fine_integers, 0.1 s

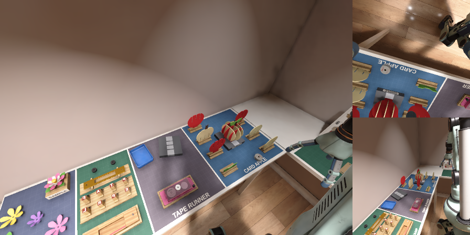R 171 -383 273, 0 0 -100, 0 100 0, 142, tips 0 -82 147, 71 41 147, -71 41 147. Base. Camera 52 187 751, 71 -20 -68, -28 -96 0
17118,-38333,27292,5,-31413,10,14210,0,-8181,14669,7072,4074,14675,-7071,4075,14675,0,0,0

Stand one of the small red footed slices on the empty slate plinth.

17139,-38332,27275,14,-31415,-5,14210,0,-8181,14669,7071,4074,14675,-7070,4075,14675,1239,-3154,389
